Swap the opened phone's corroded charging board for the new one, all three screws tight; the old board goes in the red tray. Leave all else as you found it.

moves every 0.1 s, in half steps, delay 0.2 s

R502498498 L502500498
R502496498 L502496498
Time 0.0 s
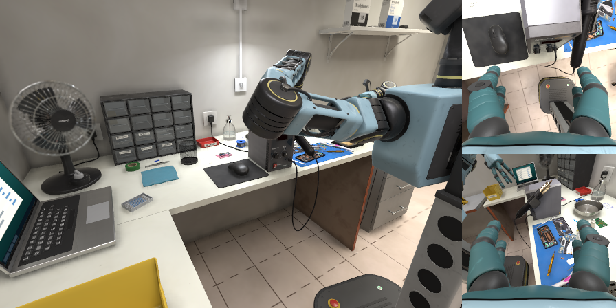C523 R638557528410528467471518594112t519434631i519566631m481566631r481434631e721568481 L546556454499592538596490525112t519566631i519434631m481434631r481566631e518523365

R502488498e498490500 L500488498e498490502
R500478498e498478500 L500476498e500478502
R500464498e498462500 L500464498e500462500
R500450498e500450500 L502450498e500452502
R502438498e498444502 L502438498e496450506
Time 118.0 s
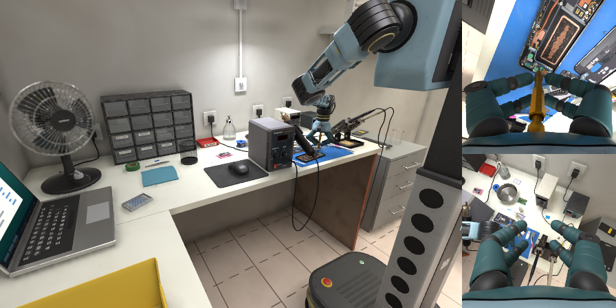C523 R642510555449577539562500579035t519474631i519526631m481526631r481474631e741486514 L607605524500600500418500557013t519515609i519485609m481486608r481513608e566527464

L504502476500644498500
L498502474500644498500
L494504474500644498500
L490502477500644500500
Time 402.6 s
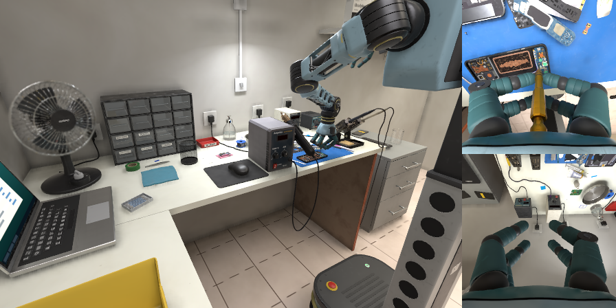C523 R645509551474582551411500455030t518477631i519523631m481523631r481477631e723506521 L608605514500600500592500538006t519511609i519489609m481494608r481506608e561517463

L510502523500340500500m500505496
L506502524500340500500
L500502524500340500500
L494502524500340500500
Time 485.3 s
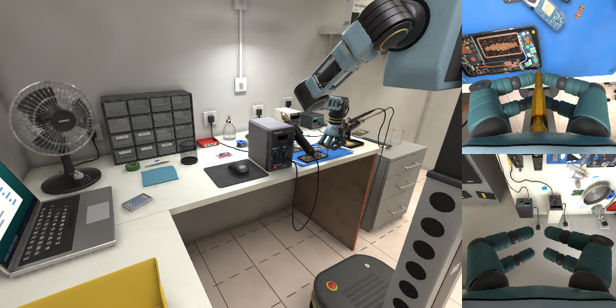C523 R647510551474582551411500455013t519486609i519515609m481514609r481486609e727502520 L615605510500600501592500539004t519510609i519489609m481495608r481506607e566531453

hold
hold
L500502496500500500500
hold
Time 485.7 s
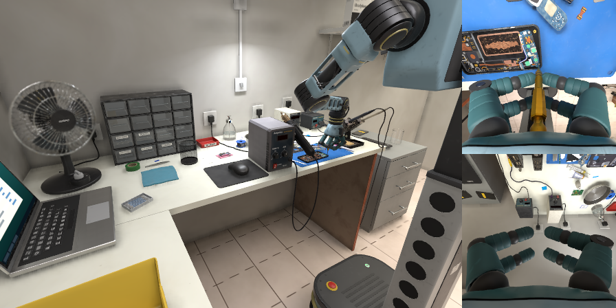C523 R647510551474582551411500455013t519486609i519515609m481514609r481486609e727502520 L615605509500600500592500540004t519510609i519489609m481495608r481506607e566531454

L494502496500532500500
L486502495500574500500e488490505
L480502495500612500500e481482509
L476502498500632500500e477476512
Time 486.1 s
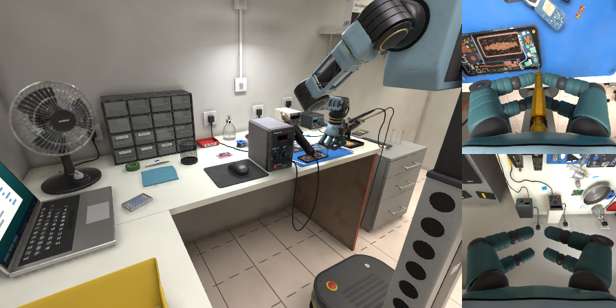C523 R647510551474582551411500455013t519486609i519515609m481514609r481486609e727502520 L615605509500600500596500528004t519510609i519489609m481495608r481506607e565530454

L480502497500610500500
L486502499498570500500
hold
hold
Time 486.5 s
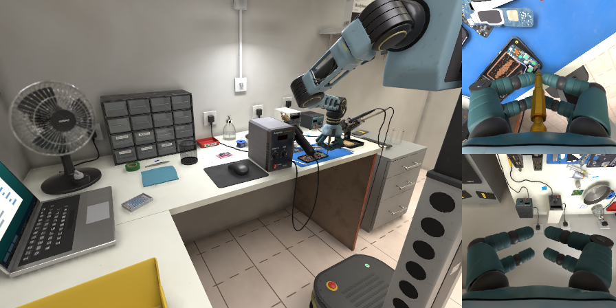C523 R647510551474582551411500455013t519486609i519515609m481514609r481486609e727502520 L612605509500600501595500468004t519510609i519489609m481495608r481506607e562527455

hold
hold
L492502501500544500500
L486502505500588500500
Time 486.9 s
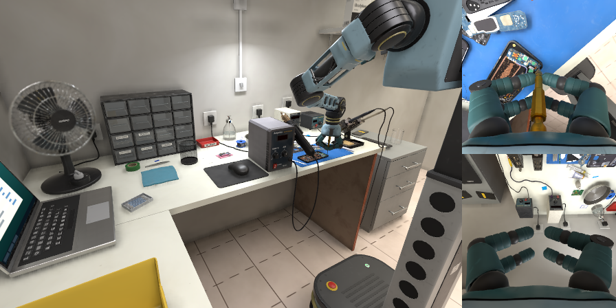C523 R647510551474582551411500455013t519486609i519515609m481514609r481486609e727502520 L611605509500600500593500464004t519510609i519489609m481495608r481506607e562527456

L483502509500624500500
L485502513500630500500
L489502511500598500500
L494502504500558500500
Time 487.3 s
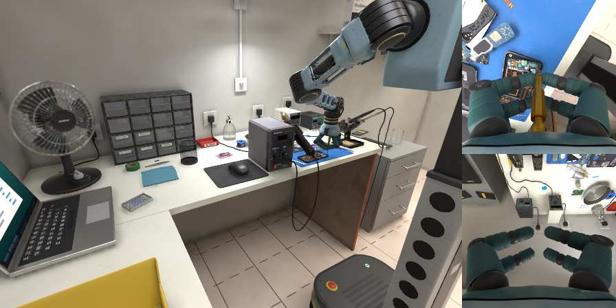C523 R647510551474582551411500455013t519486609i519515609m481514609r481486609e727502520 L609605511500600500562500421004t519510609i519489609m481495608r481506607e561523458

L498502500
L498502498
hold
hold
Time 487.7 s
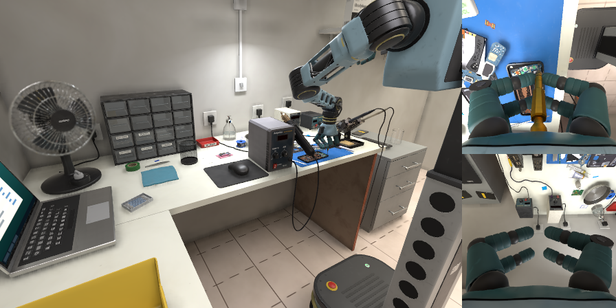C523 R647510551474582551411500455013t519486609i519515609m481514609r481486609e727502520 L609605512501600500540500409004t519510609i519489609m481495608r481506607e560522459

hold
L498502504500544502500
L497502512500588502500
L497502518500624502500
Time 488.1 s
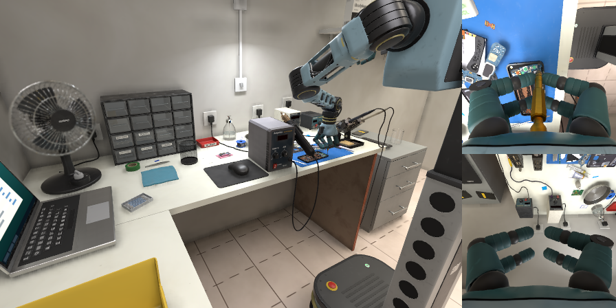C523 R647510551474582551411500455013t519486609i519515609m481514609r481486609e727502520 L609605512501600500540500408004t519510609i519489609m481495608r481506607e560522459

L499502518500630500500
L501502514500600500500
hold
hold
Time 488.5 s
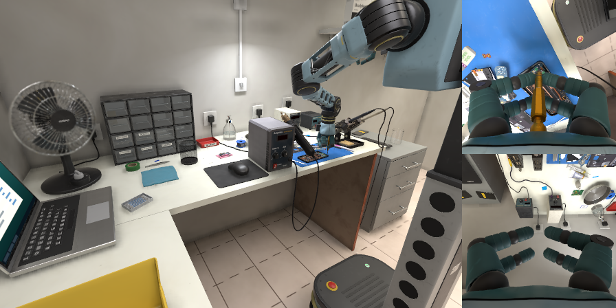C523 R647510551474582551411500455013t519486609i519515609m481514609r481486609e727502520 L608605515500600500480500402004t519510609i519489609m481495608r481506607e562519462

hold
hold
hold
L497502490500458500500e497514490
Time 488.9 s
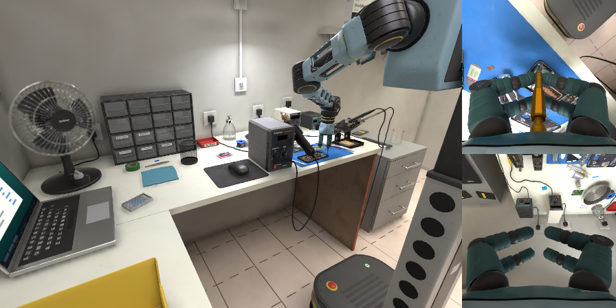C523 R647510551474582551411500455013t519486609i519515609m481514609r481486609e727502520 L609605516500600500464500407004t519510609i519489609m481495608r481506607e563518463

L497502482500414500500e493520482
L498502476500376500500e490526477
L500502474500368500500
L503502480500400500500
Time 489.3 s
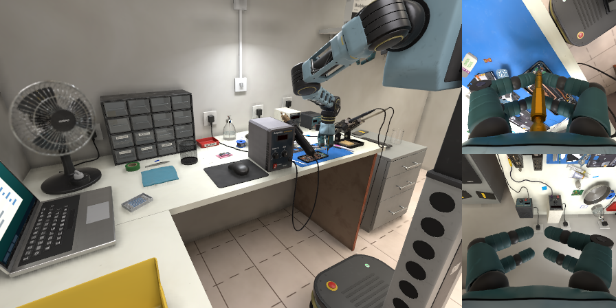C523 R647510551474582551411500455013t519486609i519515609m481514609r481486609e727502520 L608605514500600500497500400004t519510609i519489609m481495608r481506607e562520461

hold
L500502494
hold
hold
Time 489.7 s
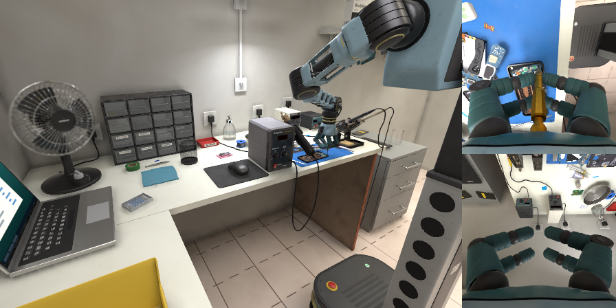C523 R647510551474582551411500455013t519486609i519515609m481514609r481486609e728502520 L609605512501600500539500408004t519510609i519489609m481495608r481506607e561522459

hold
hold
L503502490500456502500
L507502486500412500500
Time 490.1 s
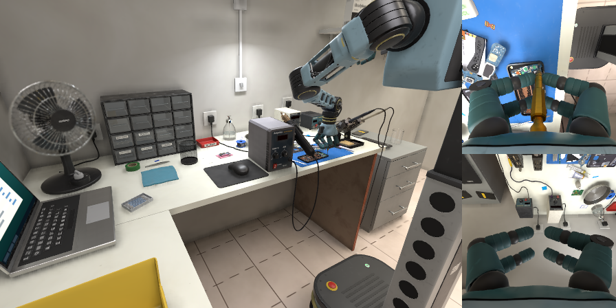C523 R647510551474582551411500455013t519486609i519515609m481514609r481486609e727502520 L609605512501600500540500408004t519510609i519489609m481495608r481506607e561522459

L513502481500376500500
L515502483500368500500
L513502487500400500500
L507502491
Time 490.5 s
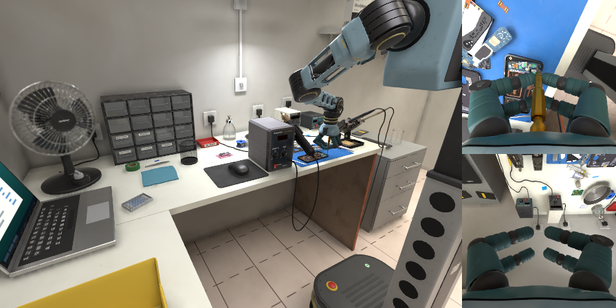C523 R647510551474582551411500455013t519486609i519515609m481514609r481486609e727502520 L610605510500600500581500441004t519510609i519489609m481495608r481506607e561525457

L504502494500476500500
L500502496
hold
hold
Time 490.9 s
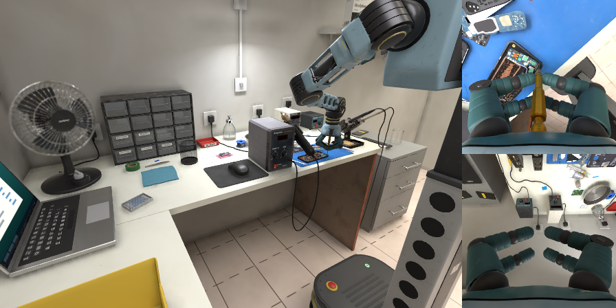C523 R647510551474582551411500455013t519486609i519515609m481514609r481486609e727502520 L611605509500600501593500463004t519510609i519489609m481495608r481506607e561526456

hold
L506502496498456500500
L514502495498412500500e519524489
L520502497498376500500e529532486
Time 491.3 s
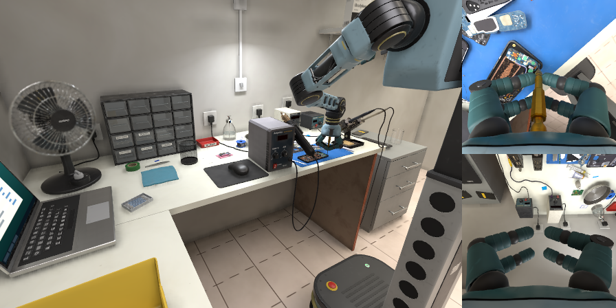C523 R647510551474582551411500455013t519486609i519515609m481514609r481486609e727502520 L611605509501600500594500467004t519510609i519489609m481495608r481506607e561526456

L522502499500368500500
L516502499500400502500
hold
L504502498500476500500
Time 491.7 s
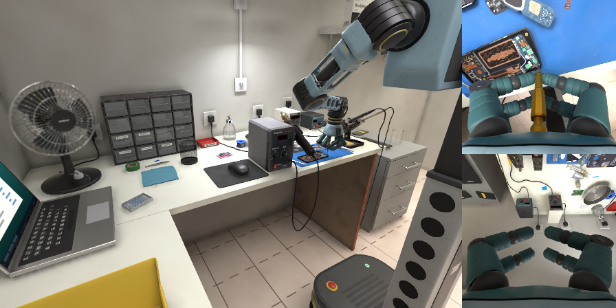C523 R647510551474582551411500455013t519486609i519515609m481514609r481486609e727502520 L615605509500600500595500530004t519510609i519489609m481495608r481506607e565531454

hold
hold
hold
L504502502500456500500
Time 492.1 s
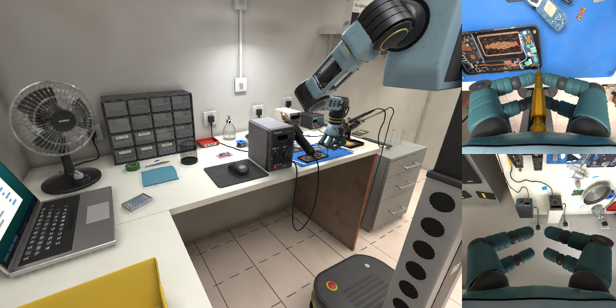C523 R647510551474582551411500455013t519486609i519515609m481514609r481486609e727502520 L615605510500600500592500540004t519510609i519489609m481495608r481506607e566531453

L510502505500412500500
L515502511500376500500
L513502513500370500500
L509502509500400500500
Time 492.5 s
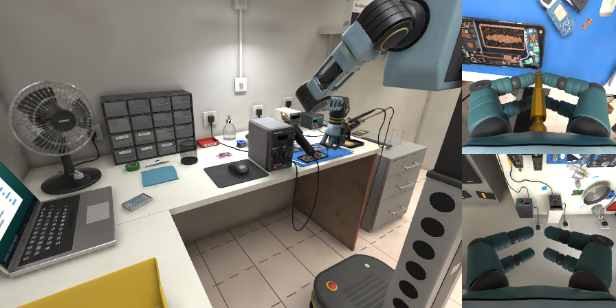C523 R647510551474582551411500455013t519486609i519515609m481514609r481486609e727502520 L616605510500600500578500562004t519510609i519489609m481495608r481506607e567532453

hold
hold
L500502498500492500500
hold
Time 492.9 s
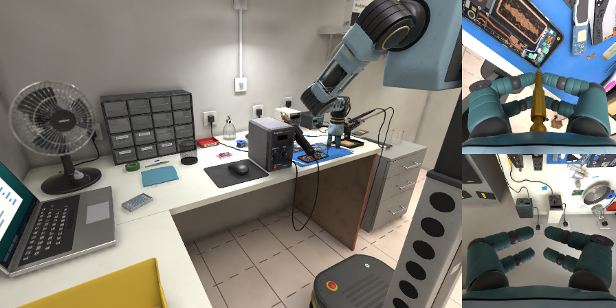C523 R647510551474582551411500455013t519486609i519515609m481514609r481486609e727502520 L618605512500600500537500593004t519510609i519489609m481495608r481506607e572535452

hold
L500502504500456500500
L501502512500412500500e530514494
L499502518500376498500e528508500
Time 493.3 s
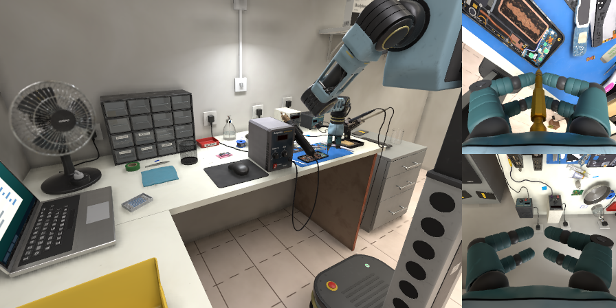C523 R647510551474582551411500455013t519486609i519515609m481514609r481486609e727502520 L618605512500600500533500594004t519510609i519489609m481495608r481506607e572535452

L497502518500368498500e526506502
L495502512500400500500
L496502506
L498502500500476500500
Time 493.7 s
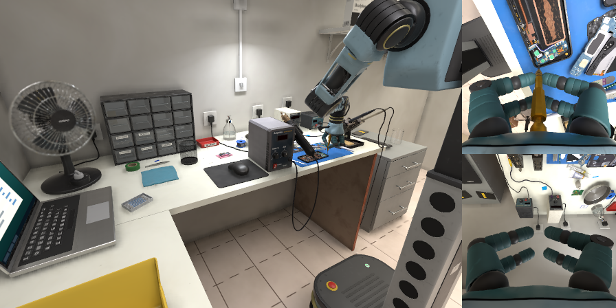C523 R647510551474582551411500455013t519486609i519515609m481514609r481486609e727502520 L618605516500600500470500595004t519510609i519489609m481495608r481506607e576536452

hold
hold
hold
L494502504500456500500e499494508
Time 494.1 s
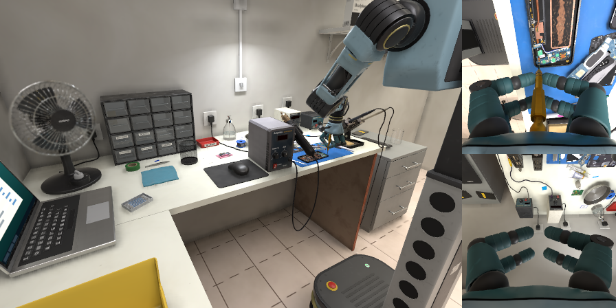C523 R647510551474582551411500455013t519486609i519515609m481514609r481486609e727502520 L617605516500600500460500592004t519510609i519489609m481495608r481506607e577536452

L491502509500412500500
L485502513500376500500e501494510
L483502511500370500500e504498504
L484502507500400500500
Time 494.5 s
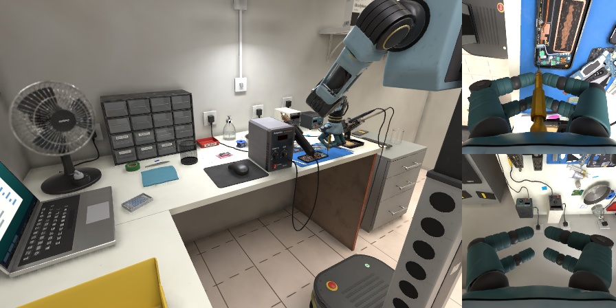C523 R647510551474582551411500455013t519486609i519515609m481514609r481486609e727502520 L617605517500600500431500572004t519510609i519489609m481495608r481506607e577536453

hold
hold
hold
hold
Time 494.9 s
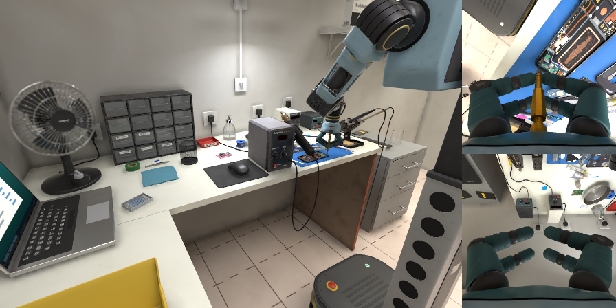C523 R647510551474582551411500455013t519486609i519515609m481514609r481486609e727502520 L615605518500600499407500537004t519510609i519489609m481495608r481506607e577535453

hold
L496502498502484500500e496496502
L494502498502468500500
L492500499502456500500e492496503
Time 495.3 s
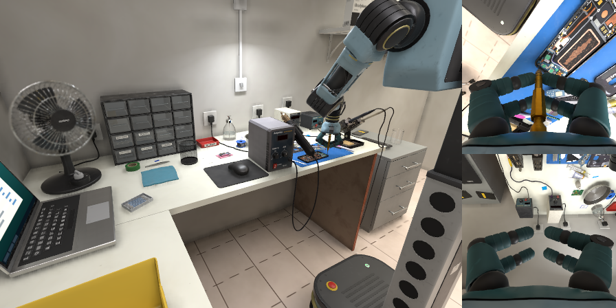C523 R647510551474582551411500455013t519486609i519515609m481514609r481486609e727502520 L615605518500600500406500535004t519510609i519489609m481495608r481506607e577535453

L492500499500450500500
L490498499500450500500
L490496499500448500500e494500498
L490496497500448500500e490496501
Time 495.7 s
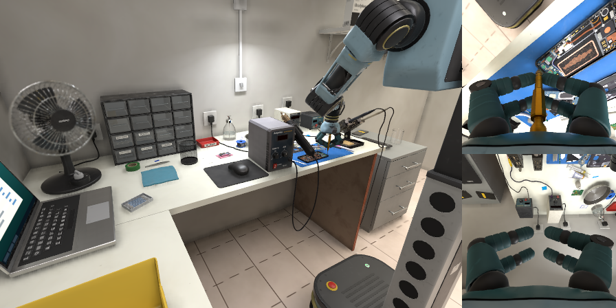C523 R647510551474582551411500455013t519486609i519515609m481514609r481486609e727502520 L613605519500600500401500511004t519510609i519489609m481495608r481506607e576535453

L490494497502450500500
L492492497500454500500
L494492496500460500500
L496494496500472500500
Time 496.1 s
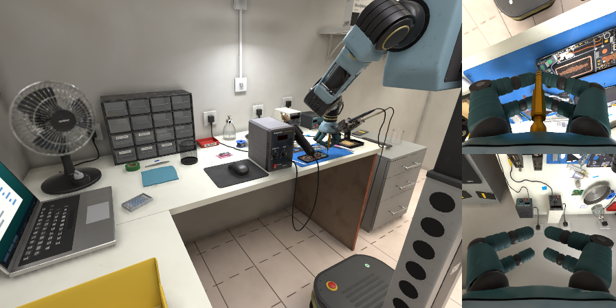C523 R647510551474582551411500455013t519486609i519515609m481514609r481486609e727502520 L612605519500600500401500484004t519510609i519489609m481495608r481506607e575535453

hold
hold
hold
hold
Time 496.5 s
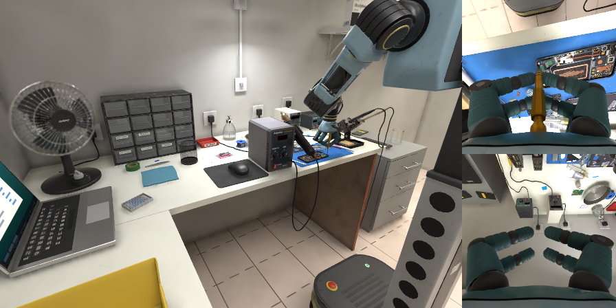C523 R647510551474582551411500455013t519486609i519515609m481514609r481486609e727502520 L612604519500600500404500472004t519510609i519489609m481495608r481506607e575535453

L500492498
L500486498500504500500
L500474498500524500500
L498464498500552500500
L498456498500584500500
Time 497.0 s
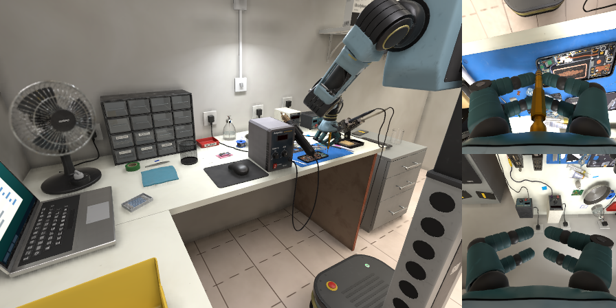C523 R647510551474582551411500455013t519486609i519515609m481514609r481486609e727502520 L612603519500600500404500473004t519510609i519489609m481495608r481506607e575535453

L498452496500610500500
L498450496500624498500
L498448496500632498500
L494442496498634500500
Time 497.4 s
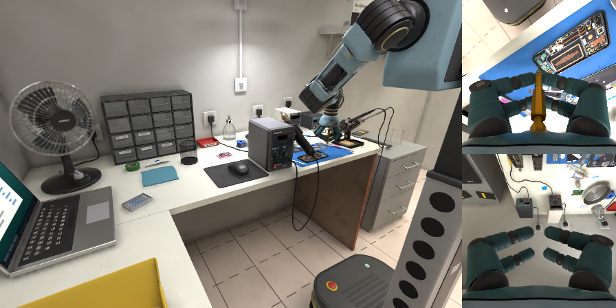C523 R647510551474582551411500455013t519486609i519515609m481514609r481486609e727502520 L611595519500600501403500526004t519510609i519489609m481495608r481506607e569532455

L492436495498634500500
L488430493498634500500
L486428493500634500500
L486426493500634500500
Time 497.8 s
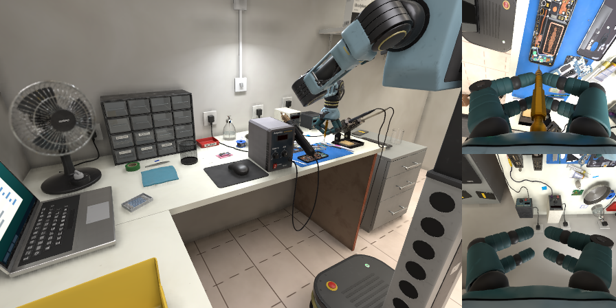C523 R647510551474582551411500455013t519486609i519515609m481514609r481486609e727502520 L611587518500600500438500579004t519510609i519489609m481495608r481506607e565527457

L484426493500634500500
L484426493498634502500
L482424493498634502500
L479424491500634504500
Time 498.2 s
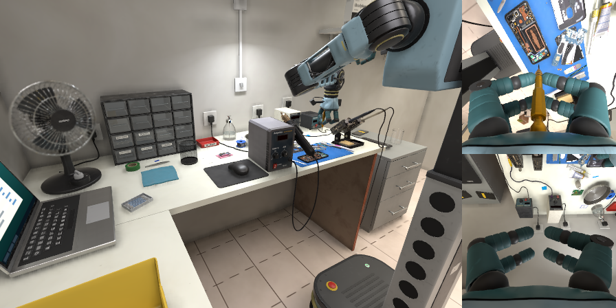C523 R647510551474582551411500455013t519486609i519515609m481514609r481486609e727502520 L608574517500600501516499599004t519510609i519489609m481495608r481506607e557517460

L473424488501634508500e466450504
L467422486503634512500
L461422485505632514500
L455422481507632518500
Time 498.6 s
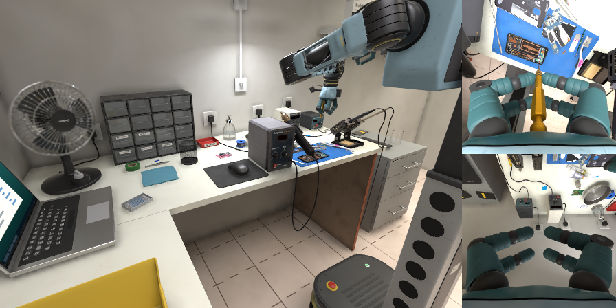C523 R647510551474582551411500455013t519486609i519515609m481514609r481486609e728502520 L605564517498600502572500569004t519510609i519489609m481495608r481506607e553510461

L449422479509632521500t500494496
L442422478512632523500
L438420476514630525500
L436420476514630525500
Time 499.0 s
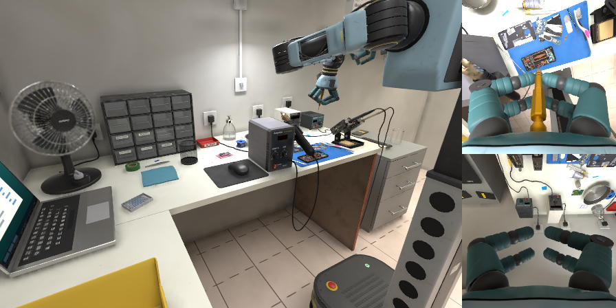C523 R647510551474582551411500455013t519486609i519515609m481514609r481486609e727503520 L597550514491599512599509495004t519510609i519489609m481495608r481506607e543499458

L436420476516630525500
L434420476516630527500
L430418474518628527500
L420414471524624527500
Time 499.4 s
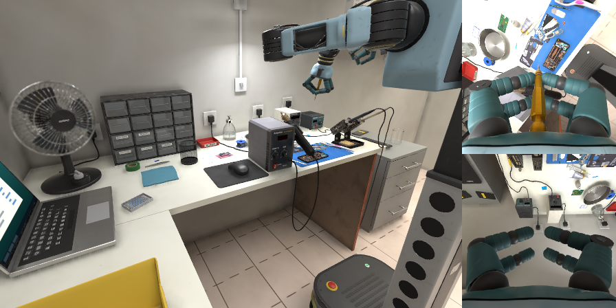C523 R647510551474582551411500455013t519486609i519515609m481514609r481486609e727503520 L588539511492596525576523439004t519510609i519489609m481495608r481506607e535492451

L408410468532614526500
L397412463542594523500
L389414459549572519500
L383420458553552513500
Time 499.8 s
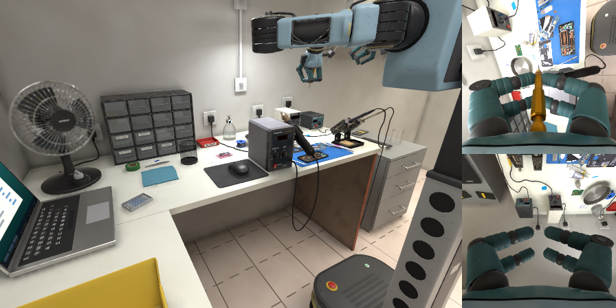C523 R647510551474582551411500455013t519486609i519515609m481514609r481486609e727503520 L574523507502590544513544411004t519510609i519489609m481495608r481506607e522485425

L387426459553540509500
L418446471538526506500
L453468483
L482488495510504501500
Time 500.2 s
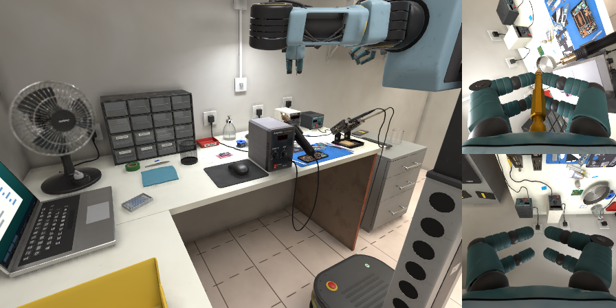C523 R647510550474582551411500455013t519486609i519515609m481514609r481486609e727503520 L556511501512575565488566426004t519510609i519489609m481495608r481506607e522483395

hold
hold
L502498498
R491516489498488498500t500502499i500498499m500498499r500502499
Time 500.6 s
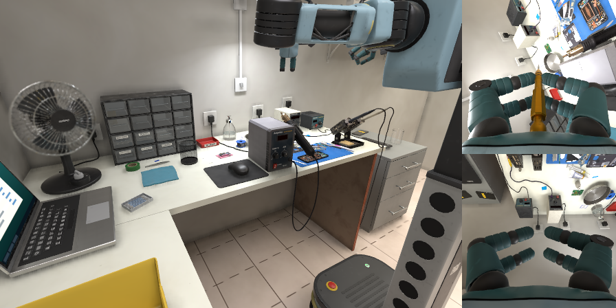C523 R647510551474582551411500455013t519486609i519515609m481514609r481486609e727503520 L554510501513572568487569429004t519510609i519489609m481495608r481506607e523483392

R474550478491468493500t500503498i500495497m500496497r500504497
R458584469487450487500t500501499i500498499m500498499r500502499
R447604461483438485500t500502499i500496498m500497498r500504498
R443612460483432485500t500500501i500500501m500500501r500500501
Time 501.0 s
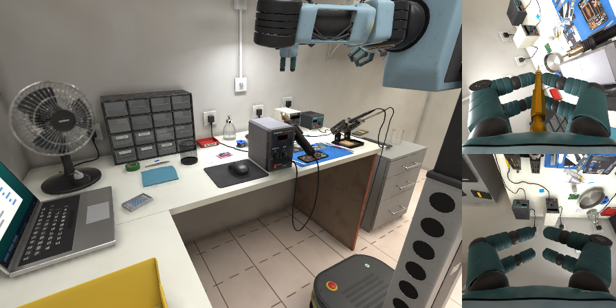C523 R643516548471584545417502444008t519488608i519512608m481512608r481488608e727504520 L554510501513572568487570429004t519510609i519489609m481495608r481506607e523483392

R441612456483430485500
R441614456485430483500m500501502
R441614454487430481500i500501501r500499501
R439614456491430479500
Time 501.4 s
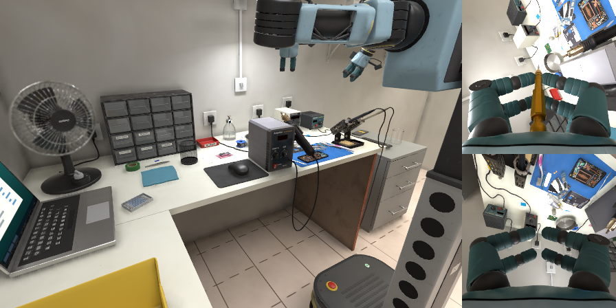C523 R634534542466591525443502418007t519488609i519511608m481512608r481488608e724510519 L554510501513572568487569429004t519510609i519489609m481495608r481506607e523483392

R439614456493430478500
R439614454495430478500
R439612454495432478500
R439612454499432478500
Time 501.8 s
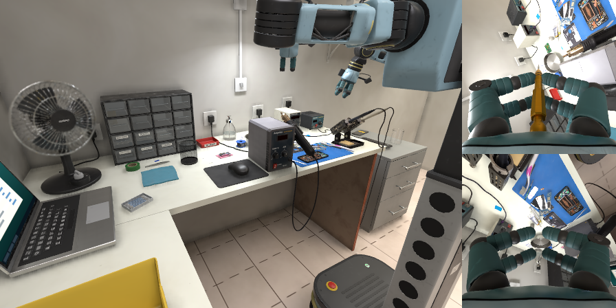C523 R625550536470595510473502404008t519488609i519512609m481512609r481488609e717515520 L554510501513572568487569429004t519510609i519489609m481495608r481506607e523483392

R439612454500432476500
R439614454505430478500
R439614454507430478500
R439614454509430479500
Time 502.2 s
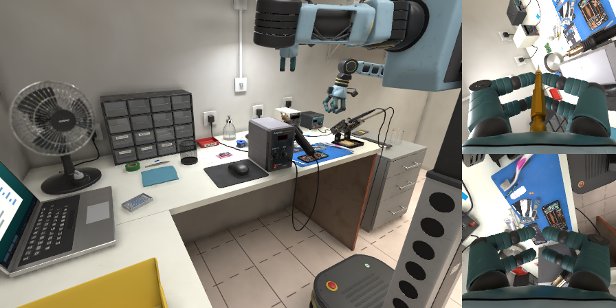C523 R615568529481598499511501401008t519488609i519512609m481512609r481488609e704520520 L554510501513572568487569429004t519510609i519489609m481495608r481506607e523483392

R439612454511430479500
R445616457511438481500
R458620467509452485500
R474604478505468490500
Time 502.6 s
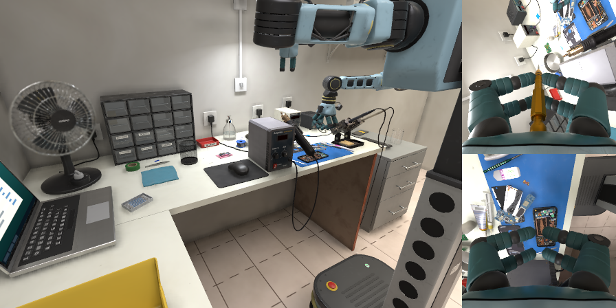C523 R604589521496600498551500414008t519488609i519512609m481512609r481488609e683525516 L554510501513572568487569429004t519510609i519489609m481495608r481506607e523483392

R489568489
hold
R502510498502498502500
hold
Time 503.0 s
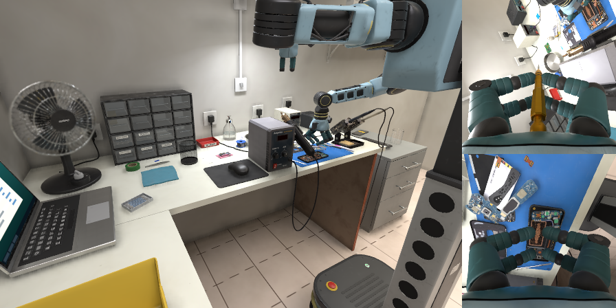C523 R601603518501600499562499422008t519488609i519512609m481512609r481488609e675527512 L554510501513572568487569429004t519510609i519489609m481495608r481506607e523483392

hold
R502516500
R502534500
R502548500
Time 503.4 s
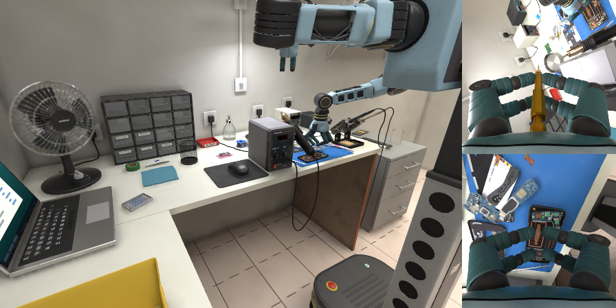C523 R601603518500600500563500422008t519488609i519512609m481512609r481488609e675528512 L554510501513572568487569429004t519510609i519489609m481495608r481506607e523483392

R502552498
R502546498
R502536498
R504528500
